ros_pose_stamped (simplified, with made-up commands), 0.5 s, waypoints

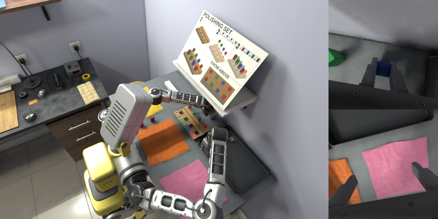R 408 -225 968, 0 0 -100, 0 -100 0, 110. L 676 55 819, 48 -2 -87, -5 -100 0, 24. Base. Camera 11 -500 1881, 30 55 -78, 88 -48 -1
right_pose: {position: {x: 0.4080, y: -0.2247, z: 0.9681}, orientation: {x: -1.000, y: 0.001, z: 0.000, w: 0.000}}
right_gripper: {position: 0.1100}
left_pose: {position: {x: 0.6765, y: 0.0553, z: 0.8186}, orientation: {x: 0.968, y: -0.024, z: 0.251, w: 0.007}}
left_gripper: {position: 0.0236}
base: {forward: 0.0000, left: 0.0000, turn_left: 0.000}

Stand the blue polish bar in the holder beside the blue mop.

right_pose: {position: {x: 0.4082, y: -0.2247, z: 0.9678}, orientation: {x: -1.000, y: 0.001, z: 0.000, w: 0.000}}
left_pose: {position: {x: 0.6712, y: 0.0555, z: 0.8483}, orientation: {x: 0.965, y: -0.025, z: 0.261, w: 0.005}}
left_gripper: {position: 0.0207}
base: {forward: -0.0003, left: 0.0000, turn_left: 0.000}
